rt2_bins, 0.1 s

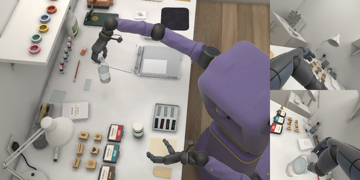R 595 -600 239, 1 0 -100, 100 5 1, 23, tips 17 19 106, 26 58 107, 7 58 107. L 667 -31 169, 14 -99 -9, -99 -14 -1, 83, tips 17 11 104, 26 -92 107, 7 -92 107. Camera 1205 649 1729, -33 -51 -79, -80 59 -5

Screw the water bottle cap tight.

0 121 123 115 128 128 129 230 128 128 128 128 128 128 128 128 128 128 128 128 128 128 128 0 128 128 128 128 128 128 128 128 128
